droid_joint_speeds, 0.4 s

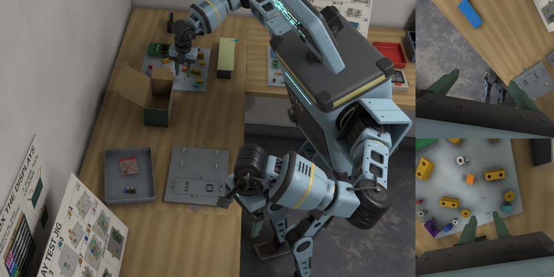R joints 89 96 -84 108 -94 73 137, 340 -548 62, -1 0 -100, -84 55 0, 36. L joints 129 55 -88 89 100 -106 46, 513 361 306, 0 0 -100, 17 -98 0, 110. Torso joints 444. Base. Camera 958 1077 1430, -30 -64 -71, -93 38 5

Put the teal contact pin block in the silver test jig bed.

[0.37, 0.26, -0.21, 0.49, -0.06, 0.17, 0.48, 0.67, -0.01, 0.00, 0.00, -0.01, 0.00, 0.00, 0.00, 0.00, 0.001, 0.000, 0.000, 0.000]
